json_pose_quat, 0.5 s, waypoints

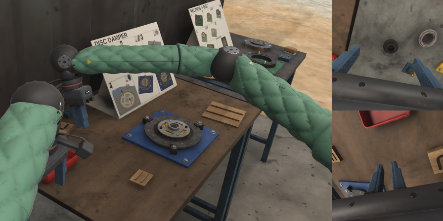R 898 -334 84, -32 7 -94, 92 -20 -33, 17. L 754 71 176, 0 0 -100, 0 100 0, 110. Camera 406 534 707, 22 -85 -48, -94 -32 12
{"right": {"position": [0.898, -0.334, 0.084], "rotation": [0.130, -0.766, -0.621, 0.104], "gripper": 0.017}, "left": {"position": [0.754, 0.071, 0.176], "rotation": [0.001, 0.000, -1.000, -0.001], "gripper": 0.110}}

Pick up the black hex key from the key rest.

{"right": {"position": [0.988, -0.330, 0.078], "rotation": [0.086, -0.406, -0.889, 0.195]}, "left": {"position": [0.753, 0.071, 0.176], "rotation": [0.000, 0.001, -1.000, -0.001]}}
